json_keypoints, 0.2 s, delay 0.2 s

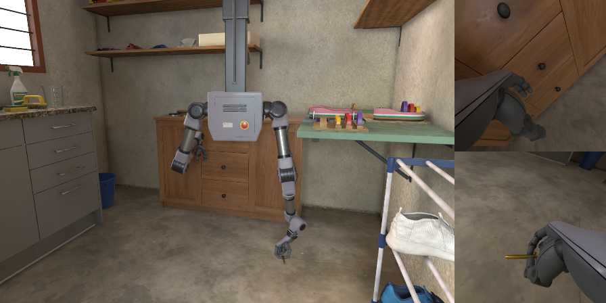R -59 -279 69, -38 -10 -92, 24 95 -21, 0, tips 15 37 108, 22 55 109, 5 45 63, -12 43 56, -28 40 51. L 441 300 514, 0 0 -100, -94 34 0, 74, tips 15 -2 125, 25 -91 126, 5 -91 125, -11 -40 66, -27 -38 59. Base. Camera -1634 -161 1049, 97 13 -22, 13 -99 0
{"right": {"points": [-14.0, -266.7, 180.0, -61.4, -288.7, 71.5, -56.6, -269.8, 67.4], "thumb": [15.2, 37.4, 107.8], "index": [21.6, 54.5, 108.8], "middle": [5.0, 44.8, 63.1], "ring": [-11.7, 42.6, 55.8], "little": [-27.6, 39.5, 51.0]}, "left": {"points": [440.9, 300.0, 634.2, 397.0, 316.2, 514.1, 485.2, 283.9, 514.3], "thumb": [15.1, -2.0, 124.6], "index": [24.5, -90.9, 125.5], "middle": [5.0, -91.0, 125.4], "ring": [-11.3, -39.8, 65.6], "little": [-27.1, -37.6, 59.2]}, "base": [0.0, 0.0, 0.000]}

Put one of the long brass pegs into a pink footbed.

{"right": {"points": [-15.8, -266.7, 180.2, -63.5, -288.6, 71.8, -58.6, -269.7, 67.7], "thumb": [16.4, 41.4, 106.2], "index": [21.6, 51.9, 107.4], "ring": [-11.6, 42.6, 55.7], "little": [-27.4, 39.6, 50.9]}, "left": {"points": [439.7, 300.3, 635.0, 395.9, 316.3, 514.8, 484.4, 284.0, 515.2], "thumb": [15.0, -1.3, 124.6], "index": [24.5, -91.0, 125.5], "middle": [5.0, -91.2, 125.4], "ring": [-11.4, -39.8, 65.7]}, "base": [-0.1, 0.6, 0.000]}
